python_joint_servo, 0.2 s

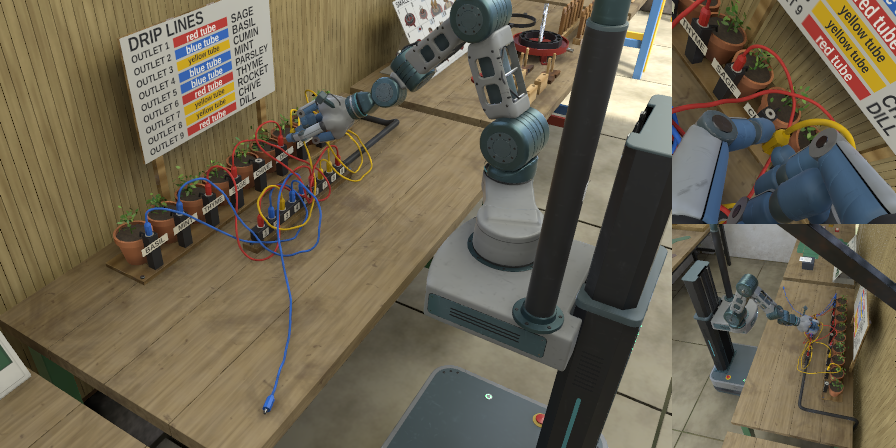R joints 67 -60 18 127 -25 -21 71, 643 -79 187, 82 30 -49, 31 -95 -7, 4, tips 0 -25 159, -17 0 123, 0 -2 145, 23 0 94. Torso joints 551. Base. Camera -217 1057 916, 45 -68 -58, -84 -54 -1
arm.servo_j([1.173, -1.054, 0.306, 2.219, -0.441, -0.360, 1.235])
arm.gripper.move(0.004)
arm.move_thumb(0.000, -0.025, 0.159)
arm.move_index(-0.017, 0.000, 0.123)
arm.move_middle(0.000, -0.002, 0.145)
arm.move_ring(0.023, 0.000, 0.094)
torso.move(0.551)
base.move(0.000, 0.000, 0.000)

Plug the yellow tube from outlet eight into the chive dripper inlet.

arm.servo_j([1.084, -1.013, 0.457, 2.138, -0.407, -0.478, 1.269])
arm.gripper.move(0.000)
arm.move_thumb(0.000, -0.006, 0.150)
arm.move_index(-0.024, 0.000, 0.113)
arm.move_middle(0.000, -0.013, 0.137)
arm.move_ring(0.024, 0.000, 0.098)
